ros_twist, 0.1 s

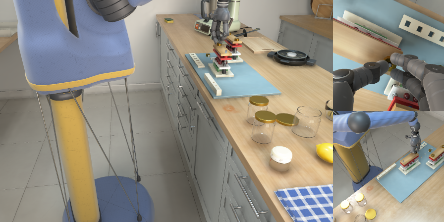R 735 43 1092, 0 0 -100, -3 100 0, 2, tips 0 -11 173, 15 12 177, -15 14 177. Base. Camera -206 -1273 1518, 37 79 -48, 91 -42 0

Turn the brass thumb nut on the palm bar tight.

twist: {linear: {x: -0.003, y: 0.000, z: 0.000}, angular: {x: 0.00, y: -0.03, z: -0.60}}
gripper: {position: 0.000}
thumb: {thumb_x: 0.000, thumb_y: 0.000, thumb_z: 0.000}
index: {index_x: 0.000, index_y: 0.000, index_z: 0.000}
middle: {middle_x: 0.000, middle_y: 0.000, middle_z: 0.000}
cmd_vel: {linear: {x: 0.000, y: 0.000}, angular: {z: 0.00}}
